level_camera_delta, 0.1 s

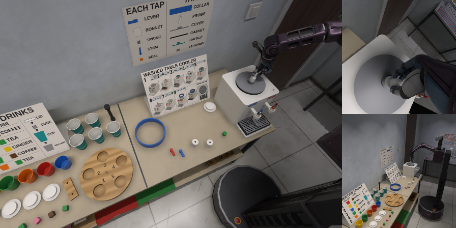R 473 693 696, -34 93 -16, 84 37 39, 14, tips 12 25 104, 20 51 106, 4 52 105, -9 36 47, -18 35 43. Base. Camera 988, 2 85 53, 100 -2 0

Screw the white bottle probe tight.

R499500500500500500503t500498500i499502500m500502500r500499501l500500500 B500500500
